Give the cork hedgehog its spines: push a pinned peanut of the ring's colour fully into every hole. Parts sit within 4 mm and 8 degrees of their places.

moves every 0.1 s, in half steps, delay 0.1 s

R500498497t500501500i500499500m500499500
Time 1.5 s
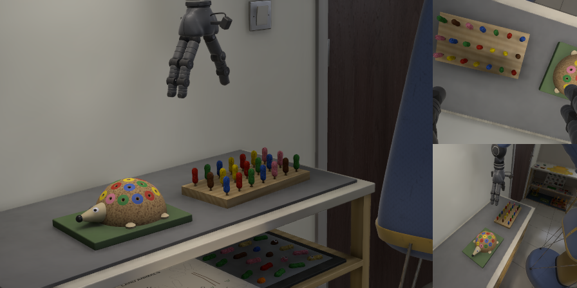C514 R485565668499600499441499420152t500408677i515590678m485590678e583457714

R514498475t500509500i500491500m500491500
R533498438t500512500i500488500m500488500
R547500412t500511500i500489500m500489500e499494496
R549500406t500509499i500490499m500490499e496492491
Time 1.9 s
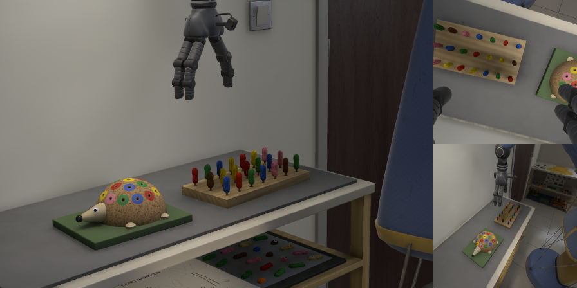C514 R491566658499600500440499420137t500419677i515579679m485579679e584456713

R537498430t500507500i500489500m500489500
R518498464t500506500i500489500m500489500
Rt500506500i500489500m500489500
R500500500t500507500i500489500m500489500
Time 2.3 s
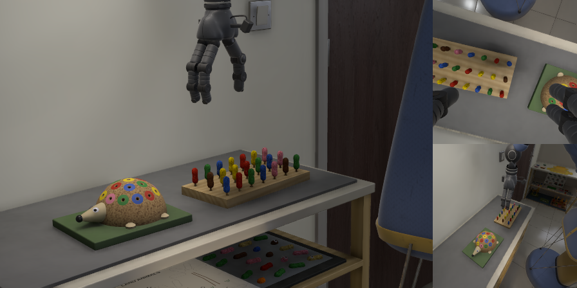C514 R496566649499600500440499420116t500428677i515566678m485566678e583455712

Rt500507500i500489500m500489500
Rt500508500i500489500m500489500
Rt500508500i500489500m500489500
R499498496t500509500i500488500m500488500
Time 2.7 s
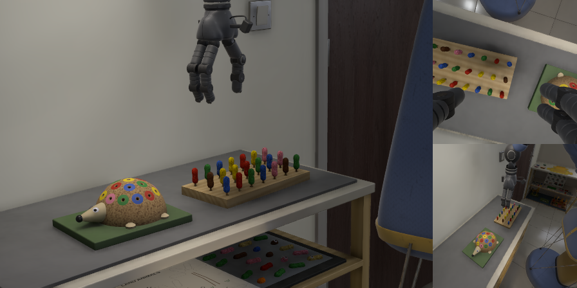C514 R496566649499600499440499420094t500437677i515553678m485553678e583455712

Rt500509500i500488500m500488500e495498504
Rt500509500i500488500m500488500e494494505
Rt500509500i500488500m500488500e493494508
Rt500510500i500488500m500488500e493496508
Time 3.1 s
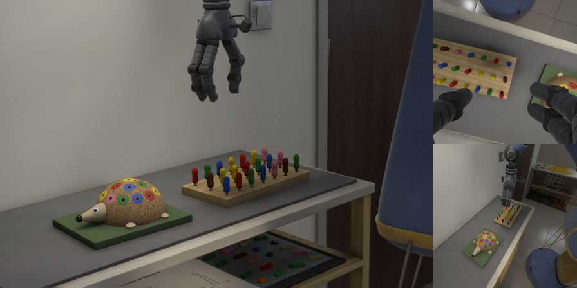C514 R496566649499600499440499420070t500447677i515540678m485540678e582454712

Rt500511500i500487500m500487500e493494508
Rt500512500i500487500m500487500e492492509
R502500496t500512500i500487500m500487500e490492510
Rt500513500i500494500m500494500e490490510
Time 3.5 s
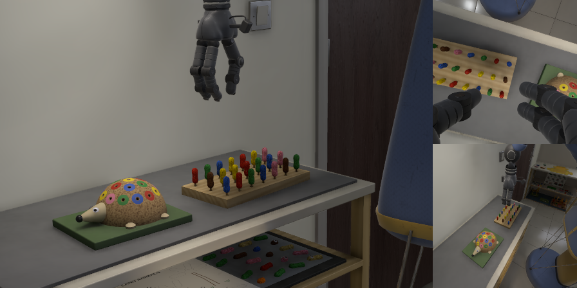C514 R496566649499600499440499420042t500460677i515525679m485525679e580451713

Rt500513500i500495500m500495500e490490510
Rt500513500e487488510
Rt500503499i500496499m500496499e486488511
Rt500508497i500492497m500492497e486486511
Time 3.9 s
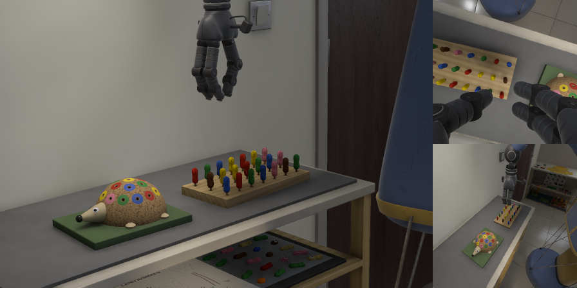C514 R496566649499600499440499420023t500474677i515520678m485520678e578448715

Rt500503499i500498499m500498499e486486511
Rt500510497i500495498m500495498e486486511
Rt500514495i500492497m500492497e486486511
Rt500501501i500503501m500503501e486486511
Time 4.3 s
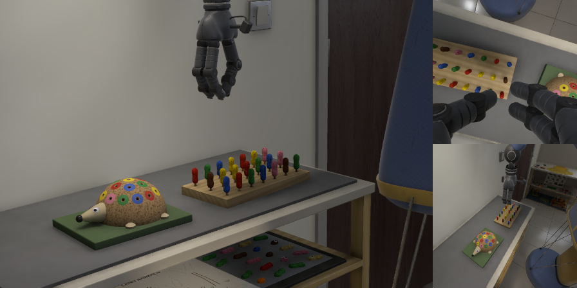C514 R496566649499600499440499420008t500483674i515514676m485514676e574444716

Rt500499501i500501501m500501501e484486509
Rt500493504i500508503m500508503e484488509
Rt500496502e486488511
Re486488511
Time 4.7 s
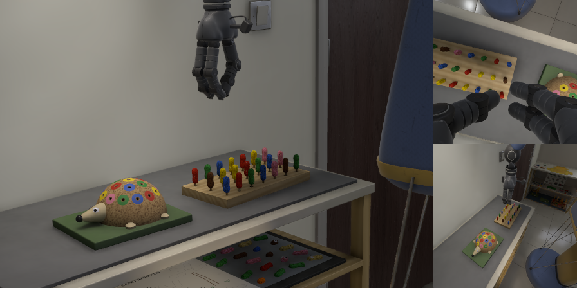C514 R496566649499600499440499420016t500480676i515519678m485519678e571441717

Re484486509
Re484486509
Re484486509
Re486486508
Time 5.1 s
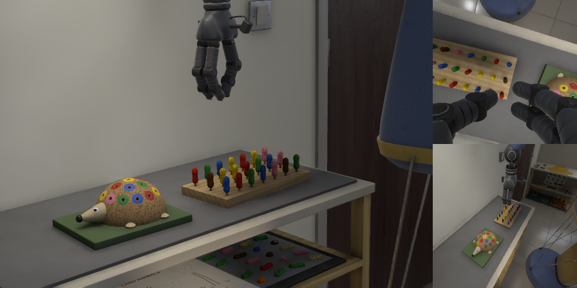C514 R496566649499600499440499420018t500479676i515519678m485519678e567437718

Re486486508
R502496496e486488508
Re486488508
Re486488508
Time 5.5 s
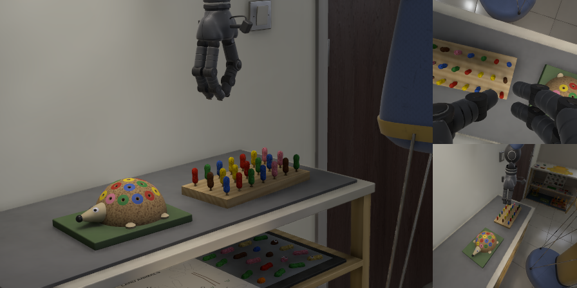C514 R496566649499600499440499420018t500479676i515519678m485519678e564433719

Re486488508
Re486488505
Re488490507
Re488488507
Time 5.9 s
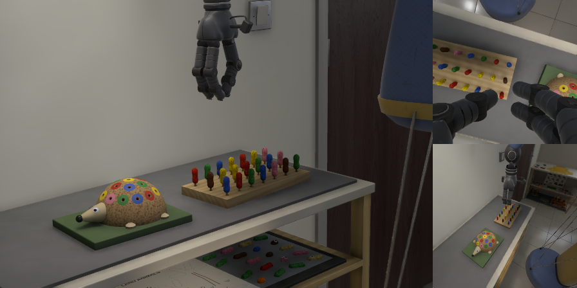C514 R496566649499600499440499420018t500479676i515519678m485519678e561430720

Re488488507
Re486490505
Re489490506
R502496496e489490506
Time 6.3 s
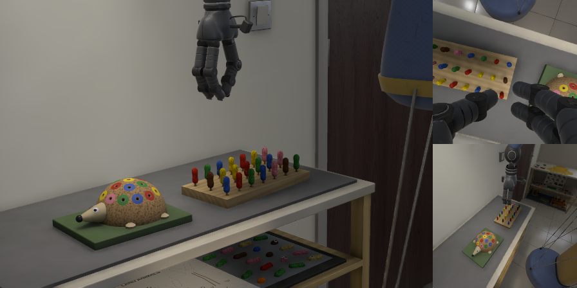C514 R496566649499600499440499420018t500479676i515519678m485519678e558427720

Re491490504
Re491490504
Re494496505
Re495496504
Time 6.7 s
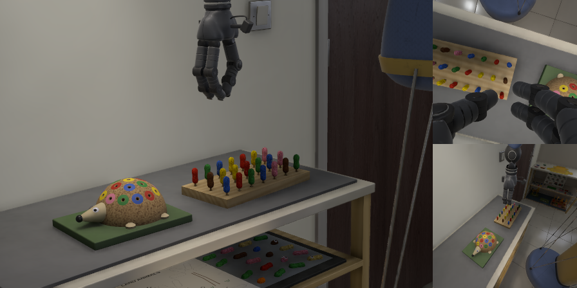C514 R496566649499600499440499420018t500479676i515519678m485519678e555425720

Re495496504
Re495496504
hold
Re498500504
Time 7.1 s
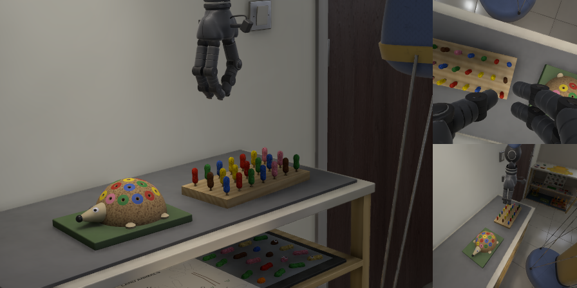C514 R496566649499600499440499420018t500479676i515519678m485519678e554424721

hold
R500494497e500496503
hold
hold
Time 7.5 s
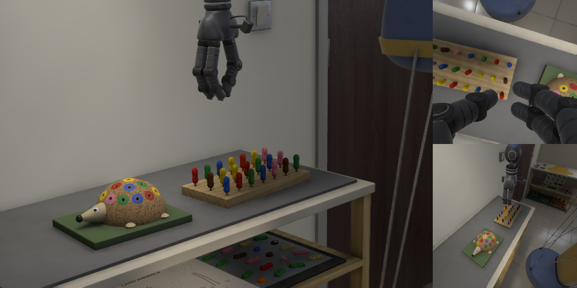C514 R496566649499600499440499420018t500479676i515519678m485519678e553423721

hold
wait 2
R502496499
R507496502 B500502502
R510496507 B501503503
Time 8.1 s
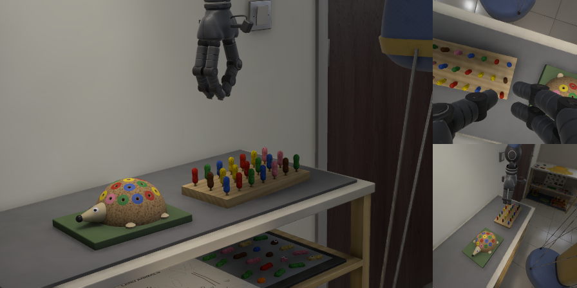C514 R496566649499600499440499420018t500479676i515519678m485519678e554423721

R513498510500502500500 B501504505
R514498515 B501506506
R519498518500504500500 B501507507
R521496522 B501508508
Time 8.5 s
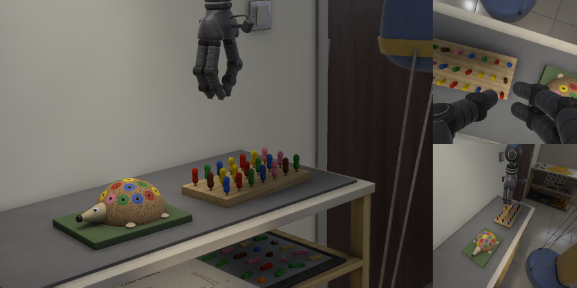C514 R496566649499600499441499420018t500479676i515519678m485519678e553423721

R526496525500504500500 B501509509
R530498527500504500500e534496525 B502510510
R533498530502504499500 B502511511
R534498535502506499500 B502512512
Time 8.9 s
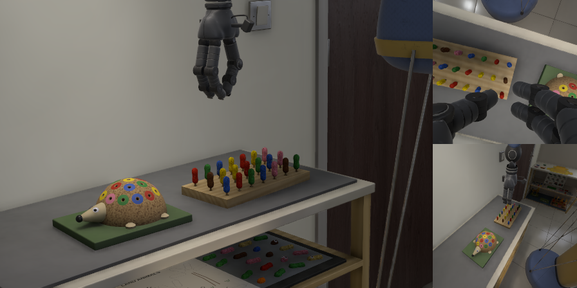C514 R496566650499600499441499420018t500479676i515519678m485519678e552422721

R538498537500506500500 B502513513
R540496540500506500500 B502514515
R542496543500506500500e555498534 B502515515
R545498544502506499500 B502515515
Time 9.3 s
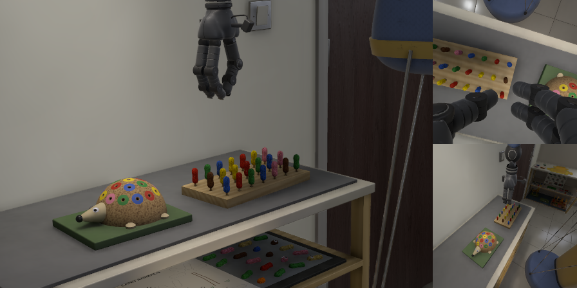C514 R496566650499600499440499420018t500479676i515519678m485519678e552422722

R544498545502506499500 B503516516
R546496548500506500500 B503517517
R547498550500506500500e569502539 B503517517
R550498550502508499500 B502517518
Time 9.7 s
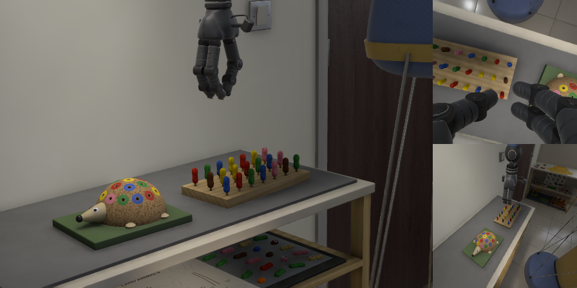C514 R496566650499600499440498420018t500479676i515519678m485519678e552422722

R550496547502508499500 B502517518
R550496550500508500500 B503518517
R550496550500506500500e575506537 B503518517
R548498551502506499500e574502535 B503517518
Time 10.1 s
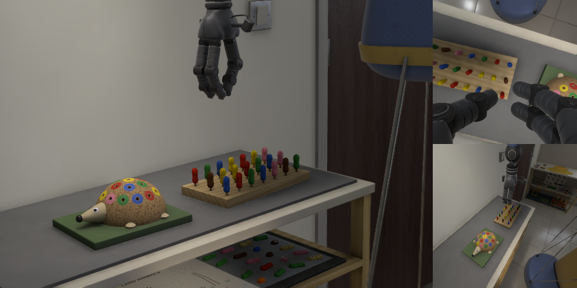C514 R496566650499600499440498420018t500479676i515519678m485519678e553422722

R546498548502508499500e572504533 B503517518
R549498548500508500500e577512533 B503517517
R548496547500506500500e580510533 B502517517
R546496545502506499500e576510531 B502516516
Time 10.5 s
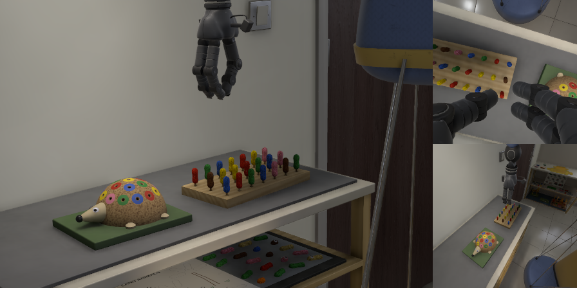C514 R496566650499600499440499420018t500479676i515519678m485519678e555423720

R546496545502506499500e573512528 B502516516
R544498542502506499500e573512528 B503515515
R540498540500506500500e574512525 B503514515
R536498538500506500500 B502513514
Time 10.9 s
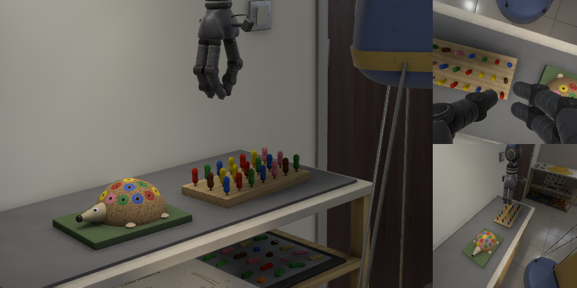C514 R496566649499600499440499420018t500479676i515519678m485519678e558425719

R535498536502506499500 B502513513
R534496532 B502512512
R532496529503504500500 B502511511
R528498527500504500500 B501509510
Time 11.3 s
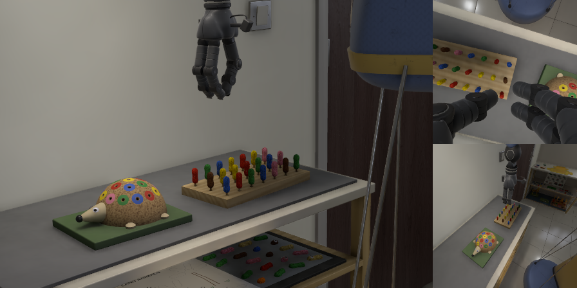C514 R496566649499600499441499419018t500479676i515519678m485519678e561428717

R525498524500504500500 B501509508
R523498520e539506508 B501507507
R519496516502502499500 B501506506
R514496512500502500500 B501505505
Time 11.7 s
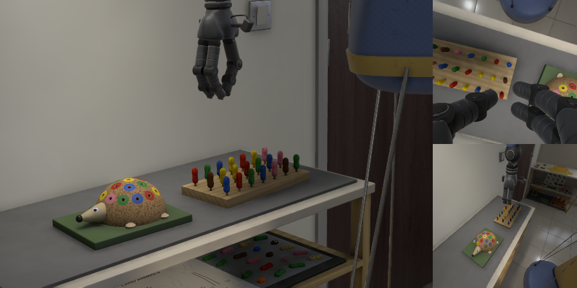C514 R496566649499600499441499419018t500479676i515519678m485519678e564429716

R512498509500502500500 B501504504
R508498504
B500501502
hold
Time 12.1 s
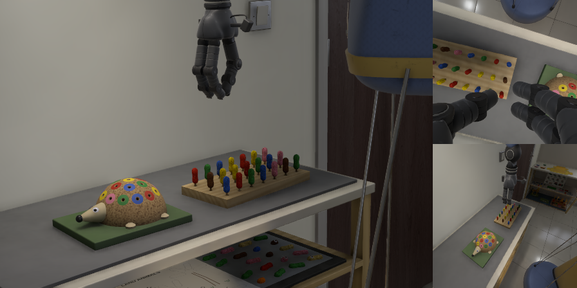C514 R496566649499600499441499420018t500479676i515519678m485519678e565430716

hold
hold
R496502491500494503500
R492512486499488508500e521536512
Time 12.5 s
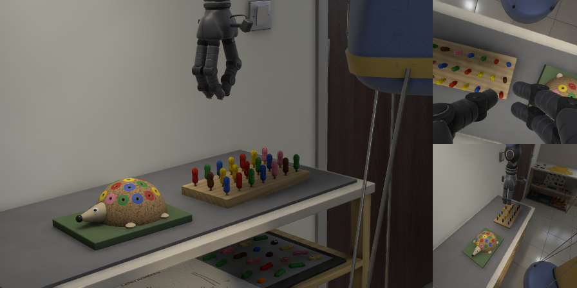C514 R496566649499600499441499419018t500479676i515519678m485519678e564430715

R498534484495480514500e547564520
R506556485494474519500
R510564487494472522500
R510564487492470523500
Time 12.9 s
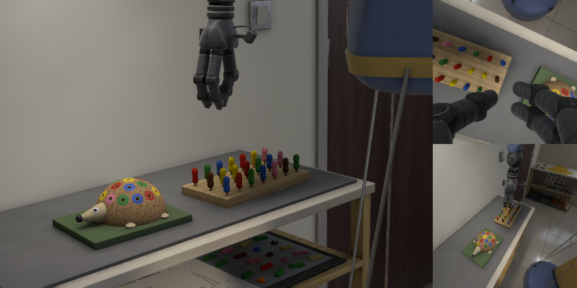C514 R495577646488599495457490410018t500479676i515520678m485520678e572443719

R510562490492468523500
R508562491492468523500
R507566492492468523500e576550505
R505568494492470523500e565544504
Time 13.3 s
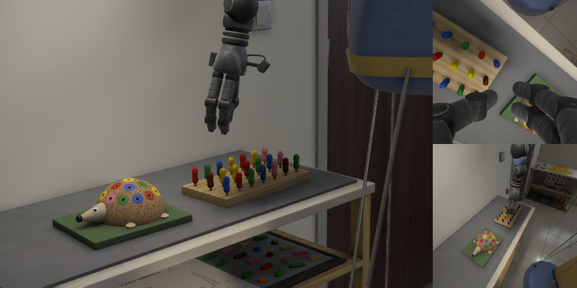C514 R496589644477596486478481404018t500479676i515520678m485520678e586454721

R505562496494478519500
R504552499495486514500e543540500
R502530499498492507500e528530501
Re517516500
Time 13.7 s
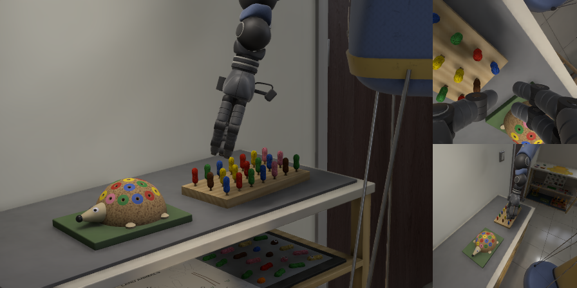C514 R496601644469593479494476403018t500479676i515520678m485520678e592461721

R502498499
hold
hold
hold
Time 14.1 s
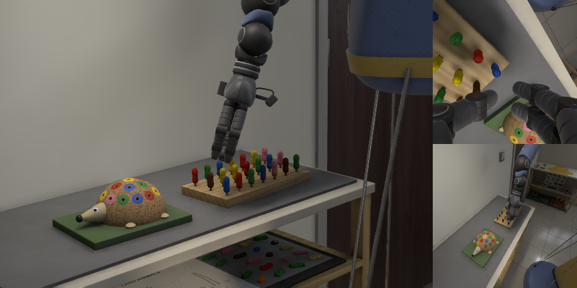C514 R497602644469593479495476403018t500479676i515520678m485520678e592461721

R501496494
hold
R501496494
hold
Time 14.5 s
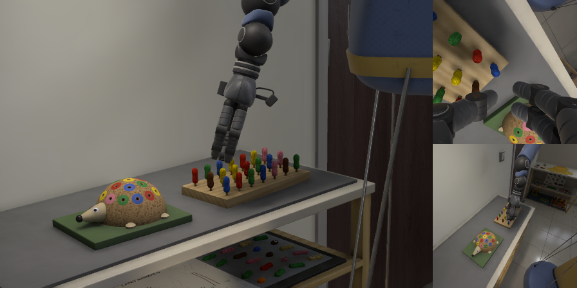C514 R497602644469593479495476403018t500479676i515520678m485520678e592461721

hold
R500518500
R501540502500500503500e499524498
R500550503e503538498
R502548503e506538498
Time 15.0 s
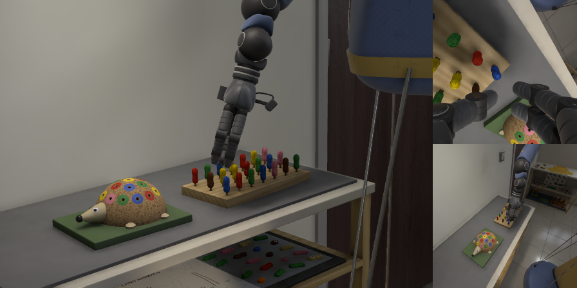C514 R496609644468592479495476403018t500479676i515520678m485520678e591465721

R501544502e502534499
R502536499e502528499
R502522496
hold
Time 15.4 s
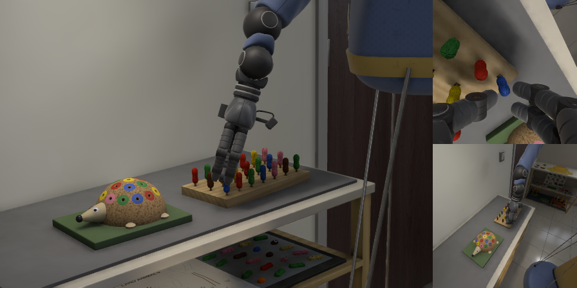C514 R496616645468592479495476403018t500479676i515520678m485520678e590471720

hold
hold
Rt500507500i500489498
hold
Ri500489498
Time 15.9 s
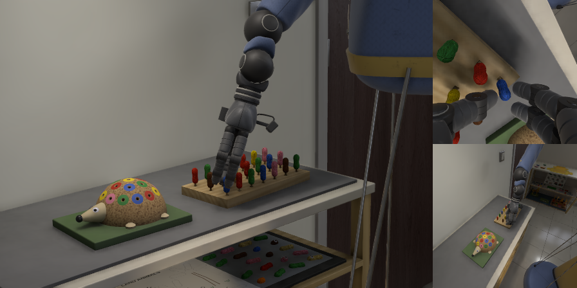C514 R496617645468592479495476403013t500482677i515515677m485520678e590471720

Rt500504500i500489497
Rt500507499i500488496
Rt500509498i500487494
Rt500512497i500486494
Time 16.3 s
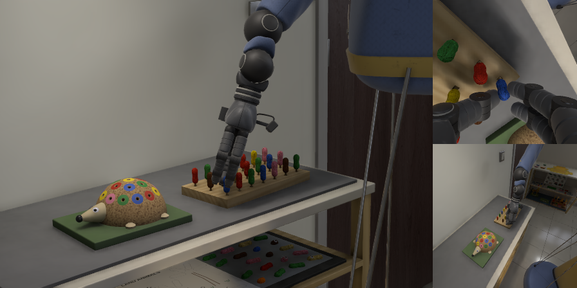C514 R496617645468592479495476403009t500484678i515512678m485520678e590471720

Rt500513495
Rt500514494
hold
hold
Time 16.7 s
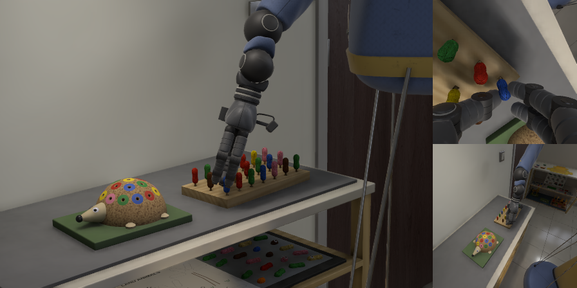C514 R496617645468592479495476403008t500486677i515513678m485520678e590471720

R500476497e523500500
R498452494e534498499
R488438474507492500500
R472438453517484500500
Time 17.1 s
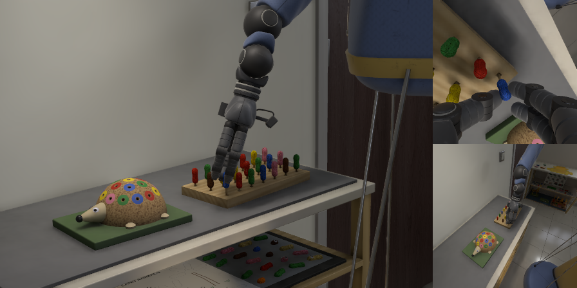C514 R496611644468592479496476403008t500486677i515513678m485520678e593470720

R459450436524478499500
R457464432527476500500e373498490
R460474433529474498500e352490486
R463480438529474498500e346492475
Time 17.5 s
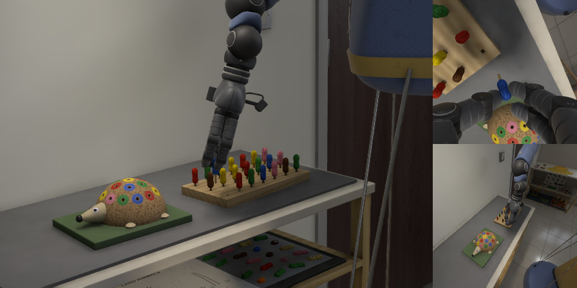C514 R487601631471595492514495401008t500486677i515513678m485520678e568470718

R466484441530474500500e344494465
R470486443527476500500e347494452
R469486446527476500500
R469488448527476500500
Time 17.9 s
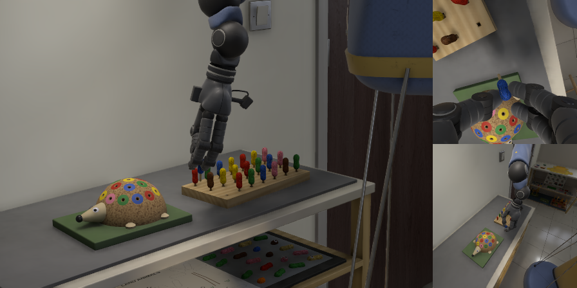C514 R481599621471596503529512405008t500486677i515513678m485520678e535468709

R470492447527478500500
R472494449526478498500
R470494450526478498500
R471494452524478499500e372488399
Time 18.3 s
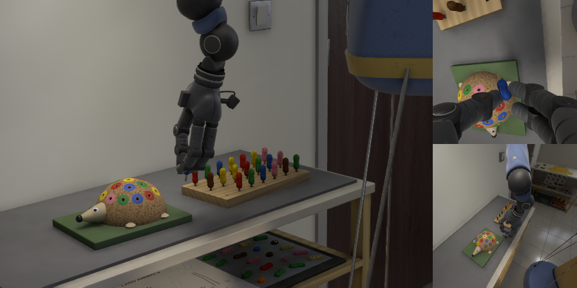C514 R474597609469594517546530417008t500486677i515513678m485520678e505468691

R470494450524480499500e377492389
R466496448526480501500e382496386
R464498445526478501500
R461502444524480499500
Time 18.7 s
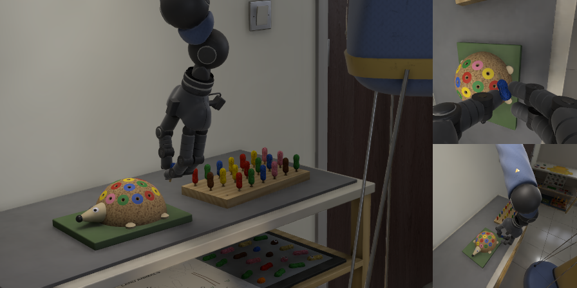C514 R467597599465590527558543431008t500486677i515513678m485520678e480466667

R455506446524480499500e414496375
R457512460520484500500e429478391
R463518480514490499500e454474422
R475516496507494500500e481478462
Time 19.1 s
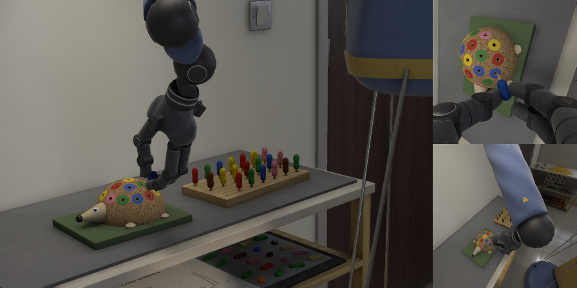C514 R458599591462586535565551444008t500486677i515513678m485520678e465463643

R490508500e496486488
Re504496505
R503498498500500500500
hold
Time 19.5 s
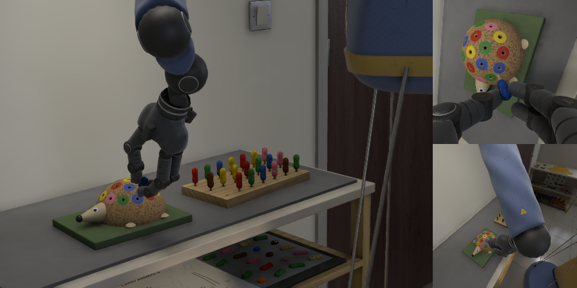C514 R456601592461585535566552446008t500486677i515513678m485520678e464462641

hold
hold
hold
R503500498
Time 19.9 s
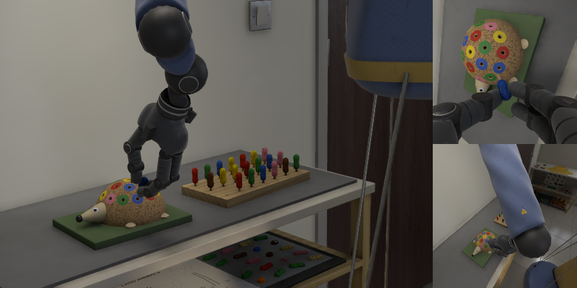C514 R456601592461585536566552446008t500486677i515513678m485520678e464461641

hold
hold
hold
R500504503e506494511
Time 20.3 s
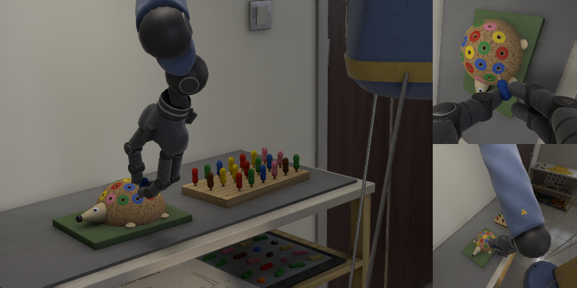C514 R456601592461585536566552446008t500486677i515513678m485520678e464462641

R496510508499502498500e507492512
R493512510498502497500e514494522
R497516512496502495500e517504532
R496508511e517500532
